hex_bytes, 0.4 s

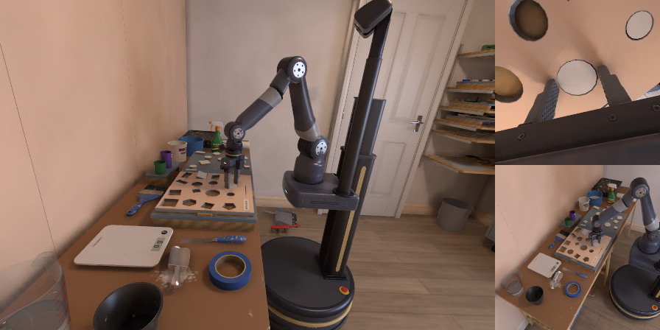R -39 403 883, 0 100 0, 53 0 85, 55. Base. Camera 484, 2 34 94, 100 -7 0

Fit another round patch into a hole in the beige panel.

8218287107F57FF7D57FD800800800
